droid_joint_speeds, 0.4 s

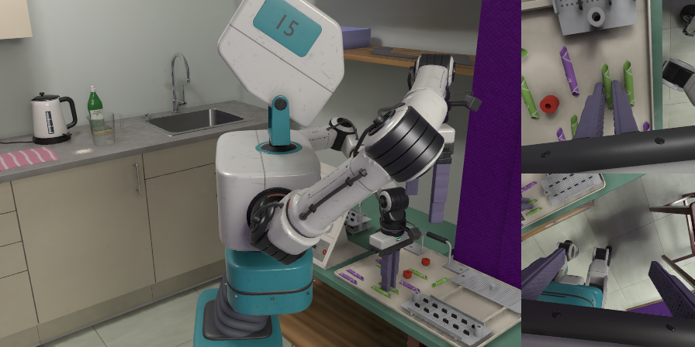R joints 144 36 -105 104 -44 98 -115, 342 -147 406, 0 0 -100, 0 -100 0, 128. L joints 89 42 -113 114 -101 69 17, 388 171 19, 0 0 -100, -85 -53 0, 12. Torso joints 376. Base. Camera -27 -1095 821, 5 94 -34, 100 -6 -2

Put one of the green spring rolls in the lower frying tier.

[0.00, 0.00, 0.00, 0.00, 0.00, 0.00, 0.00, 0.00, 0.12, 0.05, 0.08, 0.08, 0.13, 0.12, -0.01, 0.91, 0.000, 0.000, 0.000, 0.000]
